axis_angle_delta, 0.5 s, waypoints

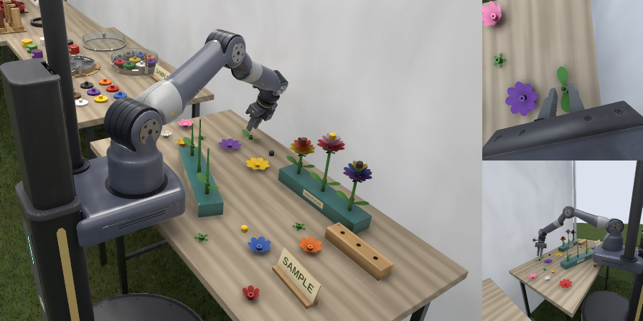R 649 273 57, -7 40 -92, 98 18 1, 23. Base. Camera -359 -1013 876, 52 69 -51, 82 -57 6

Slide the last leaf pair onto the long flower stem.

position: 0.1 -0.1 -3.8; rotation: -0.28 0.33 0.90 0.4
base: 0.0 0.0 0.0
